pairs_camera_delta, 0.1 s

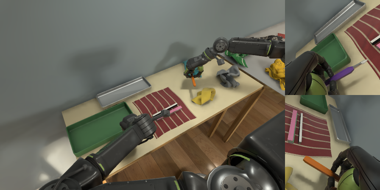R 272 -96 947, 2 68 73, -100 -1 3, 3, tips 18 31 106, 19 55 108, 7 44 65, -10 41 58, -21 41 52. L -31 161 743, 3 68 73, 52 62 -60, 1, tips 17 -34 107, 18 -57 108, 6 -44 65, -10 -42 57, -22 -41 52. Base. Camera 1515, -2 -68 -74

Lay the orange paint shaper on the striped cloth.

R: position x=+9 y=+2 z=-7 rotation rx=+0.1 ry=+6.1 rz=+6.6 grip=-3 thumb thumb_x=+0 thumb_y=+2 thumb_z=-1 index index_x=+1 index_y=-4 index_z=-2 middle middle_x=+0 middle_y=+0 middle_z=+0 ring ring_x=+0 ring_y=+0 ring_z=+0 little little_x=+1 little_y=-1 little_z=+1 | L: position x=+26 y=-21 z=+18 rotation rx=+0.1 ry=+0.0 rz=+0.0 grip=-1 thumb thumb_x=+0 thumb_y=-5 thumb_z=-2 index index_x=+1 index_y=+4 index_z=-2 middle middle_x=+0 middle_y=+0 middle_z=+0 ring ring_x=+0 ring_y=+0 ring_z=+0 little little_x=+1 little_y=+1 little_z=+1 | base forward=+0 left=+0 turn_left=+0.0
